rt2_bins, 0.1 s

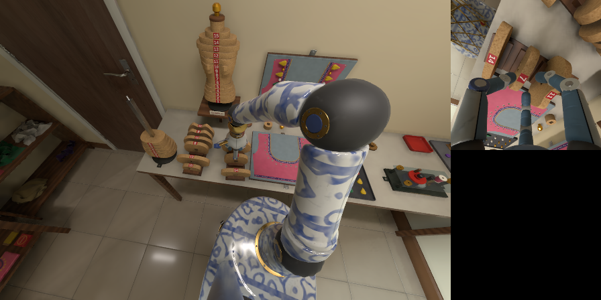R 382 257 130, 5 1 -100, 96 28 5, 38, tips 0 -27 147, 24 13 146, -23 14 146. Base. Camera 6 174 744, 50 18 -85, 33 -94 0

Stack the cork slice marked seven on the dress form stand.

0 130 126 126 127 130 128 186 128 128 128 128 128 128 128 128 128 128 128 128
